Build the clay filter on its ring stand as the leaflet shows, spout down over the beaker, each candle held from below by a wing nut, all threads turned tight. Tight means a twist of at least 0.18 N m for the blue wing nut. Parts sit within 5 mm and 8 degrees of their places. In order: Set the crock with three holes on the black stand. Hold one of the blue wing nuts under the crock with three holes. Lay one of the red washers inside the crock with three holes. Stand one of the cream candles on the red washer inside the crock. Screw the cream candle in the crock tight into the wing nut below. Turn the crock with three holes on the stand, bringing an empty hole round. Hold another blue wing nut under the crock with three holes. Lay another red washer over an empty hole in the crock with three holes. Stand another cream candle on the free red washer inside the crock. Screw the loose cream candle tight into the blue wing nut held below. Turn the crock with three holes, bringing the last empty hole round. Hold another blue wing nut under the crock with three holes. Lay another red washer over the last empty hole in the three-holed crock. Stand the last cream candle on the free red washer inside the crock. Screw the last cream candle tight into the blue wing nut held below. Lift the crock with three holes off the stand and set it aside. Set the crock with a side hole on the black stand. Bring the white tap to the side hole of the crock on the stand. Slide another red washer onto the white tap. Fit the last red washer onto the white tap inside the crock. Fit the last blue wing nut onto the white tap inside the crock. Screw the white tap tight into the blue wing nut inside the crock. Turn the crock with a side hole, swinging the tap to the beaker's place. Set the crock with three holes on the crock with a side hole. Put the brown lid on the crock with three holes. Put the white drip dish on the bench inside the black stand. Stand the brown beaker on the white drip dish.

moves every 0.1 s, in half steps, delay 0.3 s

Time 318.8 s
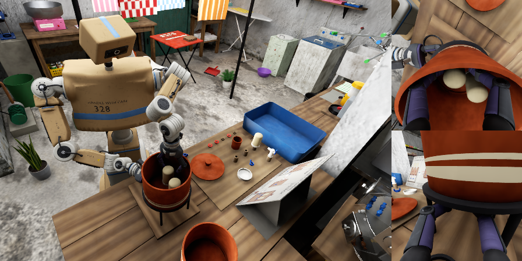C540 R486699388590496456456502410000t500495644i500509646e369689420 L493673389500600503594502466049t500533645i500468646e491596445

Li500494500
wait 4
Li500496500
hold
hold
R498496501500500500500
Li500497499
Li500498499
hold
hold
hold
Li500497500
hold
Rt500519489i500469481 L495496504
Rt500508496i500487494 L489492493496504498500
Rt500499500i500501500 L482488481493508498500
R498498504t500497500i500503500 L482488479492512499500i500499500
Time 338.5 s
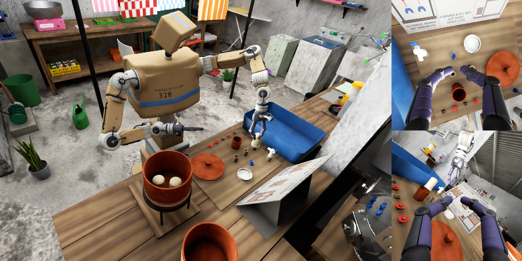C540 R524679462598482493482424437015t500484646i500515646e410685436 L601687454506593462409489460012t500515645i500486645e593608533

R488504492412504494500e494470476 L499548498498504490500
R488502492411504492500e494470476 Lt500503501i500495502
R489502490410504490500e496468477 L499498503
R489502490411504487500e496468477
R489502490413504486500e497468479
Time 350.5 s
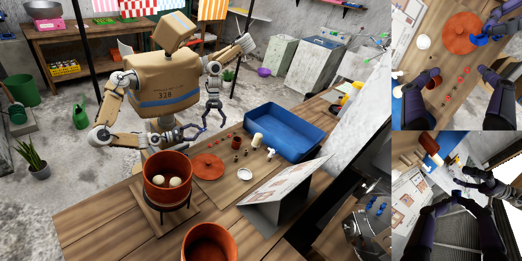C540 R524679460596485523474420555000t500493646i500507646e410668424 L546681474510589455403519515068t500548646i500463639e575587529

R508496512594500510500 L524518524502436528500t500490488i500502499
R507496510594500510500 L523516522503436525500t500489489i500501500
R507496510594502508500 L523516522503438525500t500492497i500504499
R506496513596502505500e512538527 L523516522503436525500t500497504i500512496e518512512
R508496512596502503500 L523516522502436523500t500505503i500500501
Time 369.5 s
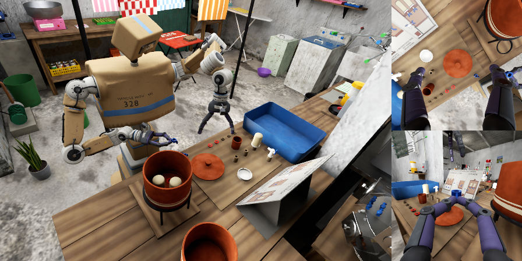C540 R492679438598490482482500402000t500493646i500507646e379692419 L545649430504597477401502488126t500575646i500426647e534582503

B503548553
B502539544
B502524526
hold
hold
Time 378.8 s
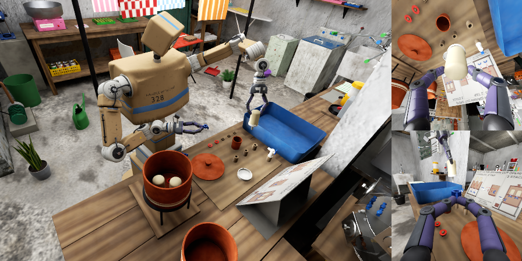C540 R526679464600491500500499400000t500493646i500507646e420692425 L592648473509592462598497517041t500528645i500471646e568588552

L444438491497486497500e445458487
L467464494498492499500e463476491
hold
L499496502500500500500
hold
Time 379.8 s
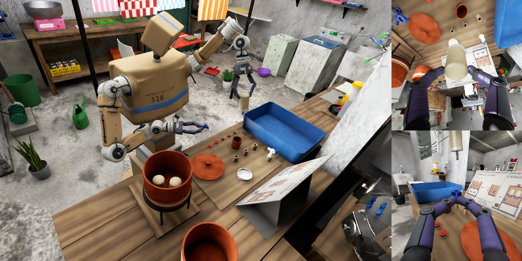C540 R526679464600491500500499400000t500493646i500507646e420692425 L574627469520590460594494533041t500528645i500471646e553575551

L486494494 B489459454
B487452447
B487452446
B489458452
B492470466
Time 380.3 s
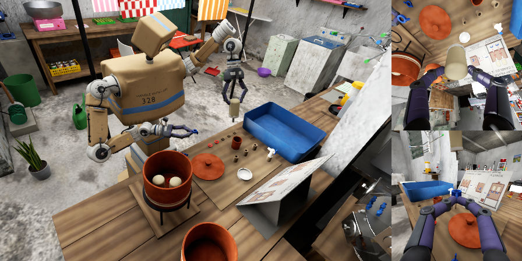C540 R499679446599491486485500401000t500493646i500507646e393692422 L547627444514590458598494519041t500528645i500471646e541575531

B496484482
B501487486
B505478475
B508463459
B510453448
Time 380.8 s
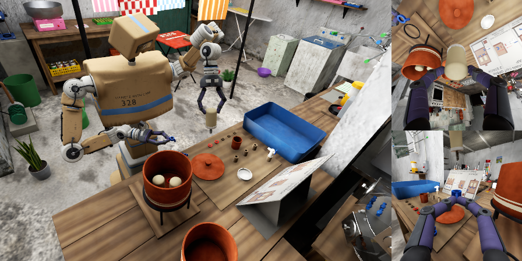C540 R483678437597491477477499403000t500493646i500507646e371692423 L531627431510590457599494511041t500528645i500471646e530575514

B511450444
B510453446
B508462457
B505478475
hold
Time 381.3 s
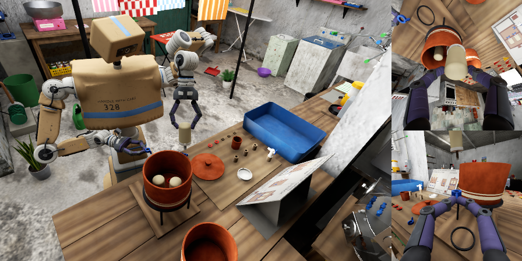C540 R448679411591491459458500409000t500493646i500507646e339692419 L493627395502590456599493491041t500528645i500471646e511575482

hold
hold
hold
hold
hold
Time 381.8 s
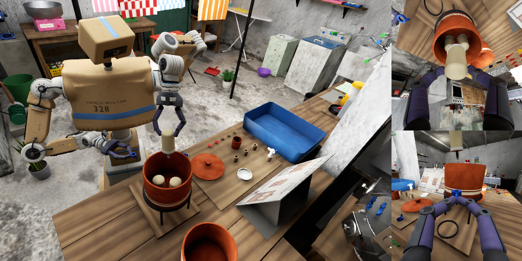C540 R444678409589491456456499410000t500493646i500507646e331693419 L490627392500590456599494489041t500528645i500471646e506575474

hold
hold
hold
hold
R507524496 L506522495508500501500
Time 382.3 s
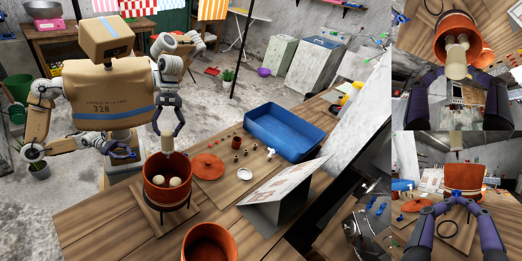C540 R444679409589491456456499410000t500493646i500507646e331692419 L489627392501590456599494489041t500528645i500471646e506575474

R518550493499500498500 L512548487517498504500
R524564488 L512568480522498505500
R525566489500498497500 L506576479525498505500
R528562487e526508506 L501572483518498503500
R534558487499500498500e538508505 L501560489511500501500
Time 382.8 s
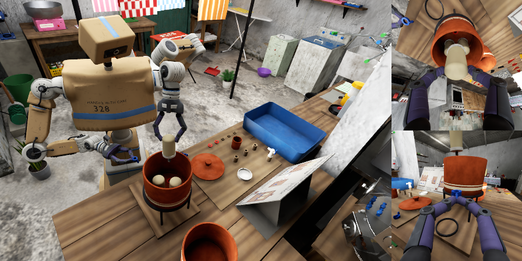C540 R448689406589490456456499410000t500493646i500507646e333694421 L491638389498595468599498489041t500528645i500471646e505578467

R544546481499500498500 L502534496
R555532475 L500510500
R560514472
R564506470
R565498469
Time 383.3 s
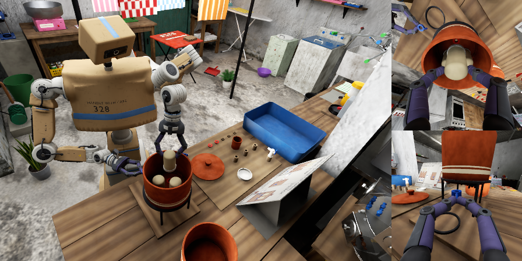C540 R460702401589487457457500410000t500493646i500507646e343696423 L491649386497597475599500489041t500528645i500471646e503584459

R564496470
R563494473
R560494472
R550492476
R540488482e546480495
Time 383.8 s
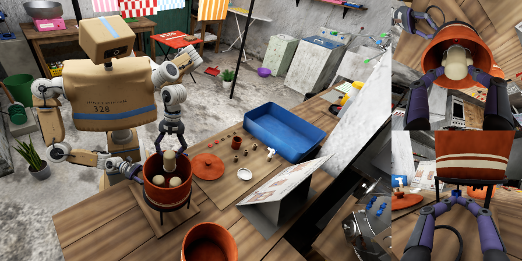C540 R475702393589488457457500410000t500493646i500507645e360694423 L492649386497597475599500489041t500528645i500471646e503584459

R528486487
R522484489
R512488495
hold
hold
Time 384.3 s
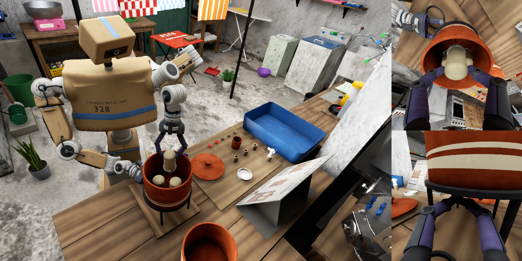C540 R486700388589488457457500410000t500493646i500507645e371690423 L492649386497597475599500489041t500528645i500471646e503584459

hold
hold
hold
R496496501 L496498501
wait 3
R498496501 L498522504
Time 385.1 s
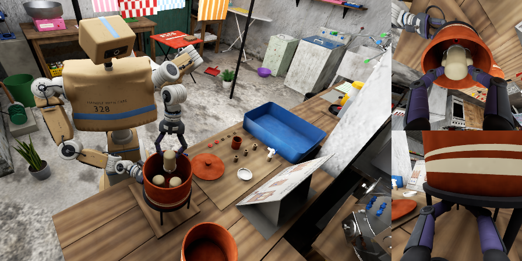C540 R486700388589488457457500410000t500493646i500507645e371690423 L491649386497597475599500489041t500528645i500471646e503584459

L500550506500498500500
R500496503497500500500 L500562506
L498556504
L495534504
hold
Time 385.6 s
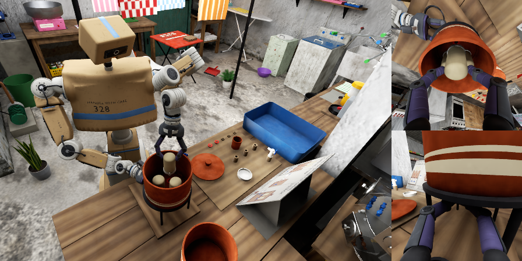C540 R486700388589488457457500410000t500493646i500507645e371690423 L492656386498597475599500490041t500528645i500471646e507588458

hold
hold
hold
L498500501501500502500
L498504501
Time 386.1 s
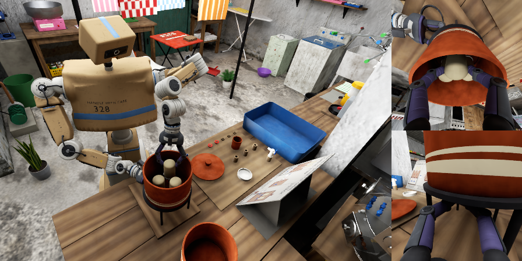C540 R487699388589488457457499410000t500493646i500507645e371690423 L491663387498597475599500490041t500528645i500471646e510590457

L498508501
L497508503
L497506503
L497506503
L498506501
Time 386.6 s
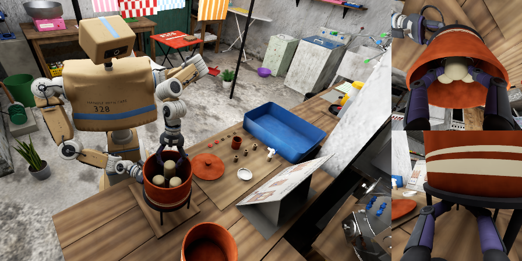C540 R487700388589488457457499410000t500493646i500507645e371690423 L492665386497597475599501490041t500528645i500471646e510592457

L497506503t500473490i500543479
L497508503
L497508503
L497506503
L497506503
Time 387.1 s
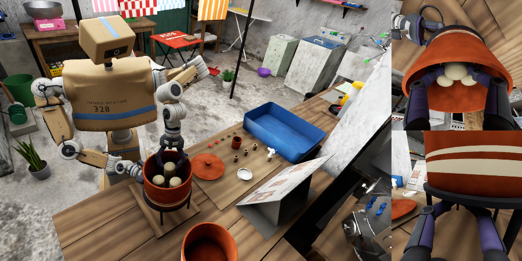C540 R487700388589488457457499410000t500493646i500507645e371690423 L492667386497597475599501490041t500528645i500471646e511593456

L497508503
L497508503
hold
L497498503
hold
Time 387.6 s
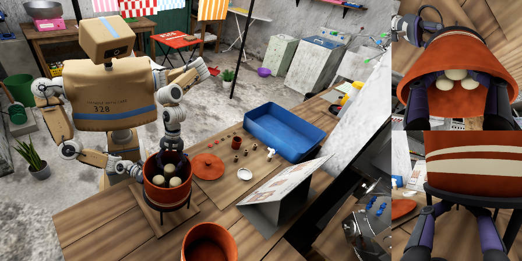C540 R487700388589488457457499410000t500493646i500507645e371690423 L492670386497597475599500490041t500528645i500471646e512594456

hold
L497502503e495498497
L497506503500502500500
L497508503500508500500
R498494501 L497508503500512500500
L497506503500520500500
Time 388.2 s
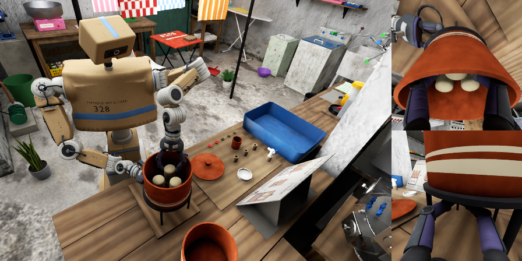C540 R486700388589488457456499410000t500493646i500507645e371690423 L492671387497597475599500489041t500528645i500471646e512594456

L497504503500526500500
R498494501 L497500503501528502500
R498500501 L498498501501528502500
R498506501 L497500503500518500500
R498508501
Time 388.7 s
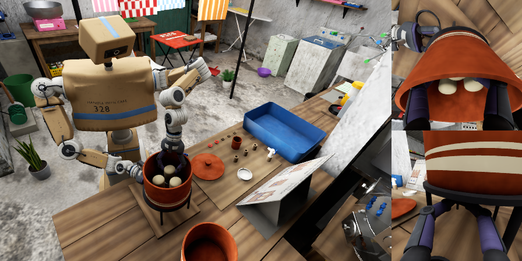C540 R486700388589488457456499410000t500493646i500506645e371690424 L492672386492597476595501469041t500528645i500471646e513594456

L497498503
hold
hold
hold
L498496501
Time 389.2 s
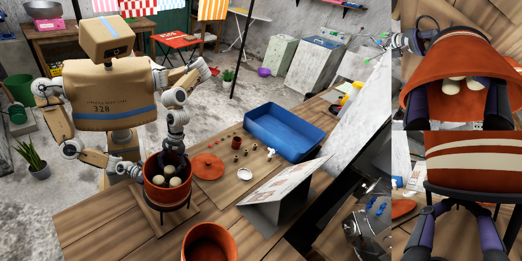C540 R487700388589487457456499410000t500493646i500506645e372690425 L492672386491597477593500464041t500528645i500471646e513594456

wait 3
R497500503 L497498503t500483495i500528490
R497496503 Lt500497499i500505499
Lt500502500i500498500
R498496501 Lt500503500i500496500
Lt500504500i500496500
hold
